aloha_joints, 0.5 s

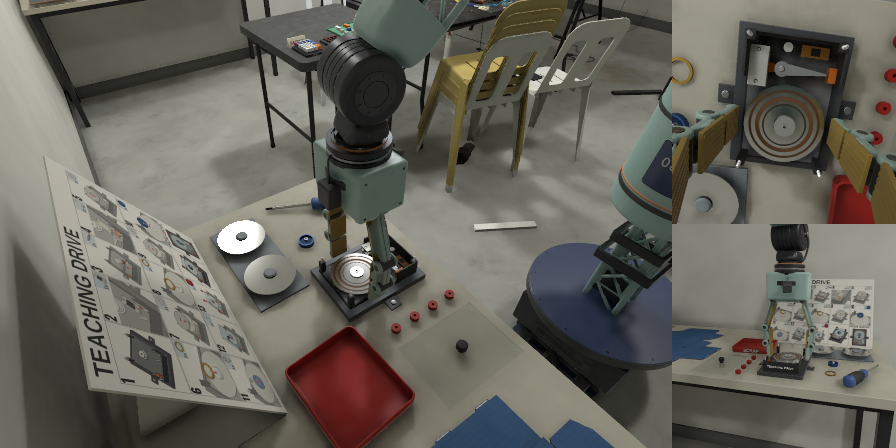R joints 12 55 85 0 40 -12, 904 -181 822, 0 0 -100, 0 100 0, 108. Torso joints 130. Base. Camera 1180 197 1360, -39 -62 -68, -84 55 -3
[0.204, 0.959, 1.490, 0.000, 0.691, -0.203, 0.61, 0.130, 0.000, 0.000, 0.000]

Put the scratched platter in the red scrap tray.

[0.204, 0.961, 1.491, 0.000, 0.688, -0.203, 0.39, 0.130, 0.000, 0.000, 0.000]
